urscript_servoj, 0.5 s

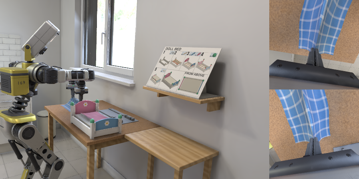R joints 88 7 -102 70 -87 72 -8, 500 26 82, 4 10 -99, 95 -33 0, 2. L joints 88 30 -101 59 -78 77 -81, 565 211 81, -4 -11 -99, -95 32 0, 2. Torso joints 368. Base. Camera -753 -1443 547, 80 57 -18, 59 -81 6
servoj([1.5382, 0.1192, -1.7760, 1.2220, -1.5148, 1.2557, -0.1414]) # right
rq_move(250) # right
servoj([1.5285, 0.5217, -1.7703, 1.0309, -1.3654, 1.3473, -1.4211]) # left
rq_move(250) # left
set_torso([0.368])
set_base([0.000, 0.000, 0.0000])

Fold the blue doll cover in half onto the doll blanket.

servoj([1.5919, 0.1319, -1.7536, 1.2600, -1.4993, 1.2966, -0.1200]) # right
rq_move(255) # right
servoj([1.5841, 0.5551, -1.7593, 1.1003, -1.3735, 1.3728, -1.3810]) # left
rq_move(255) # left
set_base([0.000, 0.000, -0.0001])
